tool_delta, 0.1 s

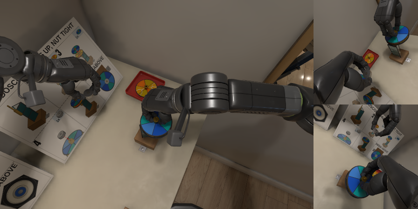R -5 498 232, -2 100 0, -87 -2 50, 10, tips 15 32 124, 23 58 126, 6 57 125, -10 43 56, -22 42 51. L -197 448 288, 0 100 0, -79 0 -61, 18, tips 15 -31 124, 23 -64 125, 6 -63 125, -10 -43 56, -22 -42 51. Base. Camera 691, -1 87 49, 100 1 0

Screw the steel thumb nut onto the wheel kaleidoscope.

R499500499500500499502t500500500i500502500m500502500r500499501l500500500 L507494500500500486485t500487496i500507498m500506498r500500500l500500500 B500500500
